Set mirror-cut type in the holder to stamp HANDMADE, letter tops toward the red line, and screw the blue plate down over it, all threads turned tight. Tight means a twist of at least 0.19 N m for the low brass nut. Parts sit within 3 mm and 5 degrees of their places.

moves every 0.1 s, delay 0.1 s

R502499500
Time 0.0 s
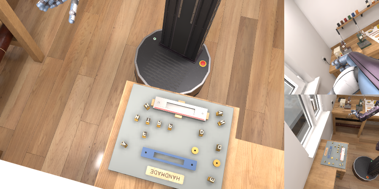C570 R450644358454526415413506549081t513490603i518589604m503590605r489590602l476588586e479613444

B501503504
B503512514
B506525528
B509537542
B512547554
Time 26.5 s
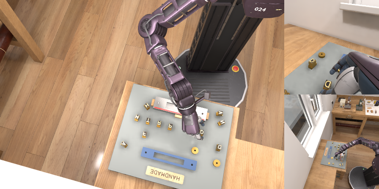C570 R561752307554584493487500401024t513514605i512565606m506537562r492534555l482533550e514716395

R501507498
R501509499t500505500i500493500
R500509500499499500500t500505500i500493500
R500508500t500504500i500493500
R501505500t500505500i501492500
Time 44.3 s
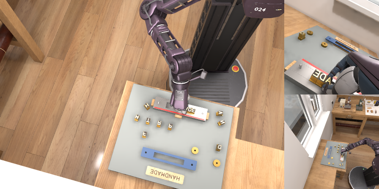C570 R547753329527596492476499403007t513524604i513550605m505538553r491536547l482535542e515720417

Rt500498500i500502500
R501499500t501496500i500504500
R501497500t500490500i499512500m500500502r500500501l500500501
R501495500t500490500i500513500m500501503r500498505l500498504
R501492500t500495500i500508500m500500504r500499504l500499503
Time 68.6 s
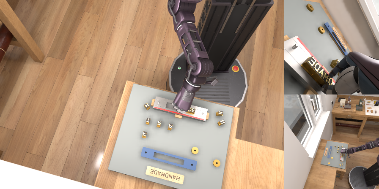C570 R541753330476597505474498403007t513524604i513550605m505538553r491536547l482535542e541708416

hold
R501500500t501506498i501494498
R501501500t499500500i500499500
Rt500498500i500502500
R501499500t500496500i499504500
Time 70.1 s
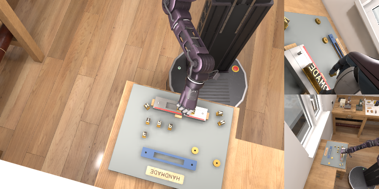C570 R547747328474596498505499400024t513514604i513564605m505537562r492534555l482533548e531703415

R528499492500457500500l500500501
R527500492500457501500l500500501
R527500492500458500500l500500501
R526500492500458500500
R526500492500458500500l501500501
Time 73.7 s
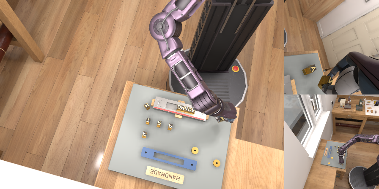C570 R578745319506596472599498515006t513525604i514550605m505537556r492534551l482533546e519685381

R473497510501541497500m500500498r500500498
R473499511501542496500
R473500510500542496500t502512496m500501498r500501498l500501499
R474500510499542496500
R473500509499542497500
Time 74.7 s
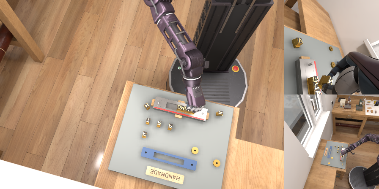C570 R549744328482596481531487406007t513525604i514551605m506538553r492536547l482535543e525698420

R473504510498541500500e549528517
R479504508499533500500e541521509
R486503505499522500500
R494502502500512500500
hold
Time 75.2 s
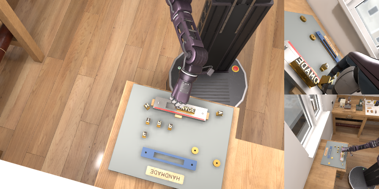C570 R537745332475596490478484404007t513525604i514551605m506538553r492536547l482535543e541707425

hold
hold
hold
R501505500500501502500
R502510501500502503500
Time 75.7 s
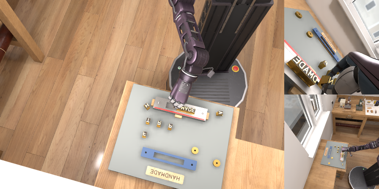C570 R537746332474596491476484404007t513525604i514551605m506538553r492536547l482535543e542707425

R502512501
R502510500
R501507500
R501504499
R500503500501500500500
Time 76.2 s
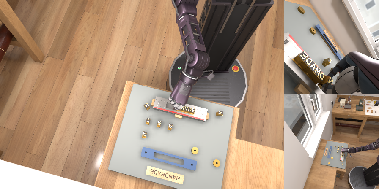C570 R538751332472596491475484405007t513525604i514551605m506538553r492536547l482535543e545708425

R501502501504500499500
R501501499508500498500
R501502497510500498500
R500503497509500498500
R501504498507500498500
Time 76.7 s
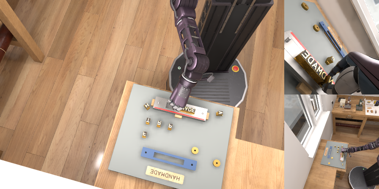C570 R538752332475597502474495403006t513526604i514551605m506538553r492536547l482535543e543708420

R501503498504500500500
R502502498502500502500
R503501499
R503500499500500502500
R502499499500500502500
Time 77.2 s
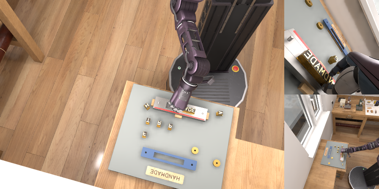C570 R538753331473596506474499403006t513526604i514551605m506538553r492536547l482535543e543709418

hold
hold
R502500500
hold
Rt501506498i501494498
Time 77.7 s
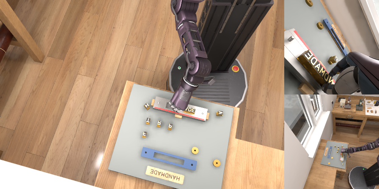C570 R538753331472596506474498403007t513526604i514551605m506538553r492536547l482535543e544709418

R501501500t501500500i500499500
Rt500498500i500502500
R501500500t500496500i500504500
R501498500t500490500i500511500m500500502r500500501l500500501
R501496500t500489500i500511500m500499506r500499504l501498503
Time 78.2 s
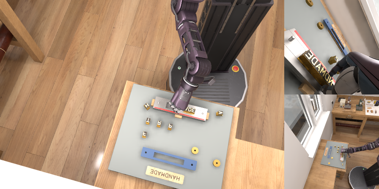C570 R538753331472596506474498403015t513520604i514557606m505538553r492536548l482535543e544709418

R501494500t499494500i499507500m500498506r500499503l500499503
R501491500m500499506r500499505l501498503
R504489500500497501500m500500504l500499504
R509488499501491502500r500499504
R517489499501481503500r500500502
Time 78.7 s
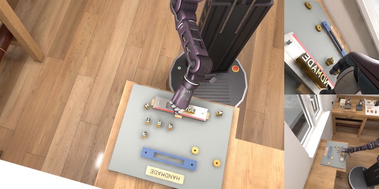C570 R540749331471596505479498402023t512514604i513564606m506537562r492534554l482533549e542708418

R526492498501471505500l500500501
R532496498500464506500
R534499498500461506500
R533500498499461506500
R533500498498461506500
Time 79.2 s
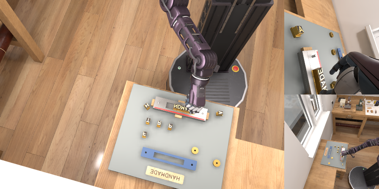C570 R555747329464592483542500409023t512514604i513564606m506537562r492534555l482533550e531703417

R533501498497461505500m500500501
R533503498496460504500
R533505498495460504500
R533507498495460504500
R532508497495461503500
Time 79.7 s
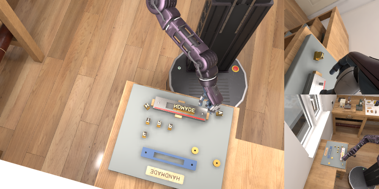C570 R570748328475587458586500449023t512514604i513564606m506537563r492534555l482533550e520694407

R530508497495462502500
R526507497495466501500
R518505498496475500500
R511503499498485500500
R505501500499493500500
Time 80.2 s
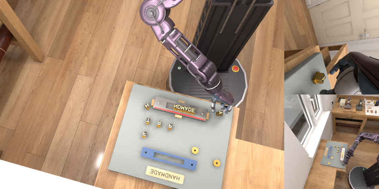C570 R581751327497583444600501496023t512514604i513564606m505537563r492534555l482533550e515685391

hold
R501500500
hold
Rt500505500i500494500
R502503500
R503507500t500505500i500494500
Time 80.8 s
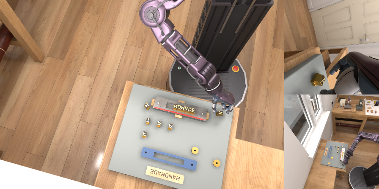C570 R582752327498583444600500498020t512517604i513561606m506537563r492534555l482533550e515685390

R503510500t500504500i500494500
R502510500t500504500i500494500
R501508500t500504500i500494500
R501505500t500504500i501494500
R501502500t500504500i501494500
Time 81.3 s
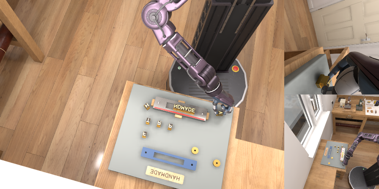C570 R582756326498583444600500498009t512523605i513552606m506537563r492534555l482533550e517687389

Rt500501500i500497499
Rt501506498i501493497m500500499
Rt502511497i502489496m500500497r500500497l501500498
R501496500t502513496i502488496
R501492500m500500497
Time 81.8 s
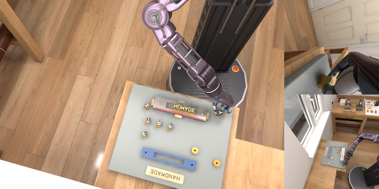C570 R582756326498583444600500498007t513524604i513550605m506537561r492534553l482533548e517687389

R501486500i502488496m500500497r500500498l500500498
R500482501500501499500t501512497r500500498
R496479502500506499500m500500497r500500498l500500498
R490479502500513499500
R481483503501524498500m500500497r499500498l500501498
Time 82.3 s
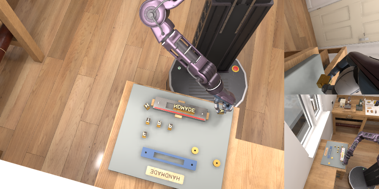C570 R581748327496583444600499492007t513524604i514550606m506537557r492534550l482533546e514685394

R473489504501533497500
R468494504500538496500
R466498504499539497500m500501498r500501498l500501499
R466500504498539497500
R466500504498540497500
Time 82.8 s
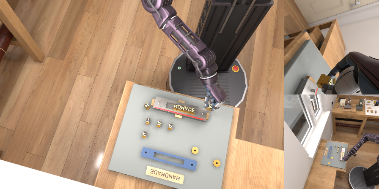C570 R566744328472584454580494441007t513524604i514550606m506538553r491534548l482534544e522696415

R465501503498540498500
R466501503498540498500
R466502503498540498500
R466503503497539498500
R466503503497539499500
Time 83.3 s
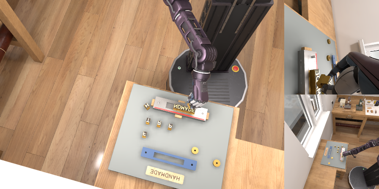C570 R548745331453585477526489404007t513524604i514550606m506538553r492535547l482535543e543707426

R469503502497537500500
R476502501498529500500e532512488
R485502501499520500500e514506489
R493501500499510500500e503502493
Re501500497
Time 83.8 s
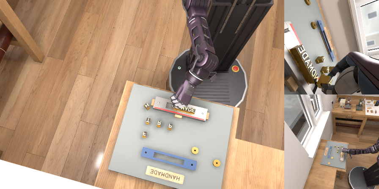C570 R535746333449586498478485404007t513524604i514550606m506538553r492535547l482535543e555712423

R501500499500501501500
hold
hold
hold
R501504500498500500500e497499502
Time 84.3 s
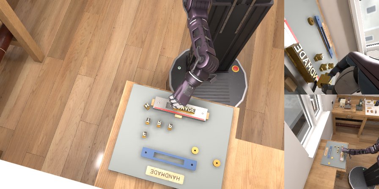C570 R534746332448585499476484404007t513524604i514550606m506538553r492535547l482535543e556712422

R502508500497501500500e497499503
R502510501e498499502
R502509500
R501507500
R501505500
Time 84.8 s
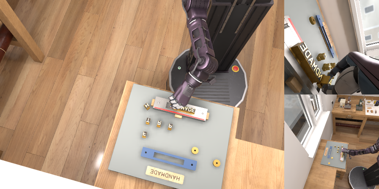C570 R535750332448585497475482405007t513524604i514550606m506538553r492535547l482535543e555712423

R501503500502500500500
R501502500504500499500
R501501499507500498500
R501502498510500498500
R501503497510500498500
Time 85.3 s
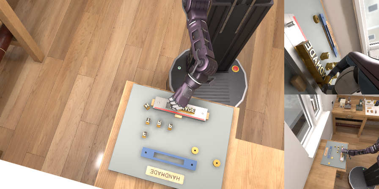C570 R535751333449586503475489404007t513525604i514550606m506538553r492535547l482535543e555712420

R501504497507500498500
R501503498504500500500
R502502499
R503501499501500502500
R503500499500500503500t502512497r500501499l500501499
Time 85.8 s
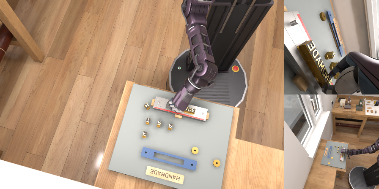C570 R535753332450586511475498403007t513525604i514550606m506538553r492535547l482535543e555712416

R503500499500500502500
hold
hold
R502501500t502506498i501494498
Rt500499500i500499500
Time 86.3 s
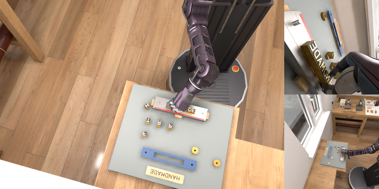C570 R535753332448585511475497403007t513524604i514550606m506538553r492536547l481535542e555713416

Rt500498500i500502500
R502499499t500496500i500504500
R502497500t500490500i499512499m500500502r500500501l500499502
R501495500i499513499m500499505r500499503
R500492500t500495500i499509500m500498506r500498506l501498505
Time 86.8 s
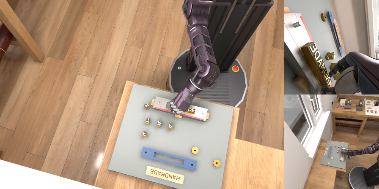C570 R536752332448585511475497403023t512514605i513563605m506537556r492535549l481534544e555713416

R499490500500499500500i500503500m500499506r500500504l500499502
R496488500499495496500t500501500m500500505r500500502l501499504
R490489501499490491500r500500502l501499503
R481491502499482484500
R475493502499476479500r500500502
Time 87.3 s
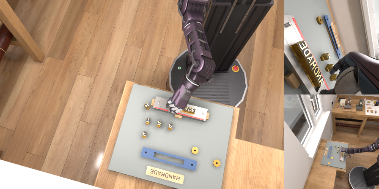C570 R532748332457590504487499401023t512515605i513564605m506537562r492534553l482533549e545709420

R472496502500473476500r500500502l500500501
R473499501502472475500
R474502500504474477500
R474504500506477479500e450454478
R472505500508478480500e474474470
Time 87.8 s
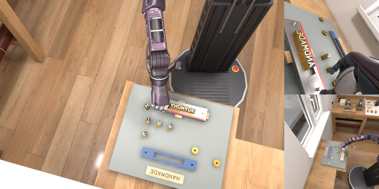C570 R519749332497600500534501406023t512515605i513564605m506537562r492534555l482532550e513687418

R471506499510476480500e493492458
R475505498509477480500e503500448
R483503497507481484500e505499450
R491501498505488490500
R496500500503494496500
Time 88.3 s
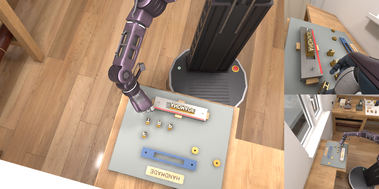C570 R510751332520597514561499420023t512515605i513564605m506537562r492534555l482532550e512685397

hold
hold
hold
R501503500t500504500i500497500
R502507500t500505500i500495500
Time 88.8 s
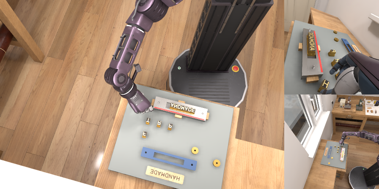C570 R510751332521597516562500421022t512515605i513563605m506537562r492534555l482532550e513685396

R502510500t500505500
R502510500t500505500i500495500
R501508500t500504500i500495500
R501505500t500505500i500495500
Rt500504500i500495500
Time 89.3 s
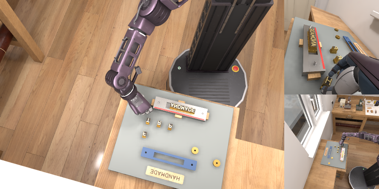C570 R510756332521597516562500421010t513523605i513555605m506537562r492534555l482532550e515686393

R501500501t500505500i500495500
Rt500505500i500495500
Rt500502499i500498499
R501496500t501506498i501493498m500500499r500500499l500500499
R501492500t501510496i502489496m500500497r500500497l500500498
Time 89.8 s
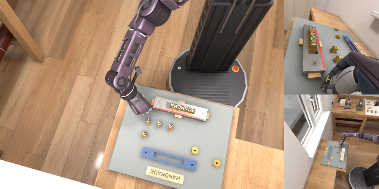C570 R510756332521597516562500421007t512525605i513553605m506537562r492534555l482532550e515686393

R501485500t501512496i502488496l501500498
R502481501500501500500t501512496i502488496m500500497r500500498l501500498
R505479502499506499500t501512497m500500497r500500498l501501498
R510479502499512498500r500500498
R518484503498522497500m500500497r500500498l500500498
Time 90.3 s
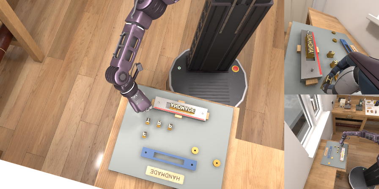C570 R511747332522596514556499417006t512526604i513552605m506537557r492534551l483533547e511684402

R524490503496530496500
R528496505495534495500m500500498r500500498l500500498
R527499505494534496500m500500498r500500498
R528502505494534496500
R528502503493532496500e524521534
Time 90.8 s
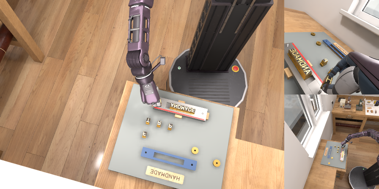C570 R523746334529595492505490401006t512526604i513552605m506537554r492534548l482533544e510683422

R524501502494526497500m500501499r500501499l500501499e537533529
R516500501496519499500
R508500501498511500500
hold
Rr499501499l500501499
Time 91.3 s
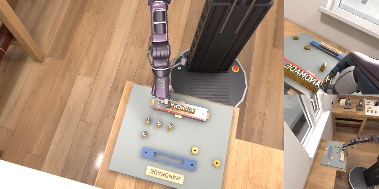C570 R530746334528593477476484404006t512526604i513552605m506538553r492535548l482534543e524695432

hold
hold
R501505500499501500500
R500509500499502500500
R501510501499502500500
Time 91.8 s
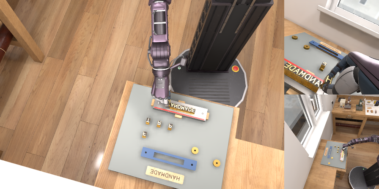C570 R530748334528593476475483405006t512526604i513552605m506538553r491536547l482535542e525696432

R502507500
R503505500
R503503499
R502502499
R501503499
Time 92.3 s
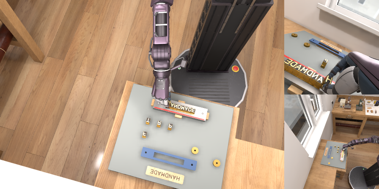C570 R531750334527593476474483405006t512526604i513552605m506538553r491536547l482535542e526697431

hold
R500502500
R500501501502500500500
R501501501504500500500
R501501499508500500500
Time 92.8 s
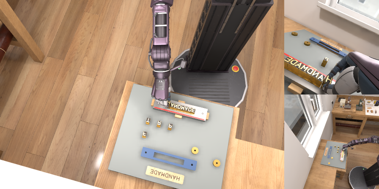C570 R530751334528594478474485405006t512526604i513552605m506538553r491536547l482535542e526697431

R501502497511500499500
R501503496510500500500
R501504497508500501500
R501503498504500503500
R502501499502500504500
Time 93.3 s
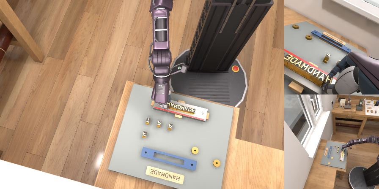C570 R530753333527596491474498403006t512526604i513552605m506538553r491536547l482535542e525698426

R502500499
hold
hold
hold
R501501500t501506498i501494498
Rt500501500i500499500
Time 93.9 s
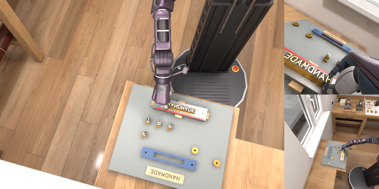C570 R530753333524597491474498403006t513526604i513552605m506538553r491536547l482535542e526698425

Rt500498500i500502500
R501497500t500496500i500504500
R501490500t500490500i500510500m500500502r500500501l500500501
R501483500t500490500i500510500m500499505r500499505l500498504
R501480499t500493500m499498506r500499504l500499503
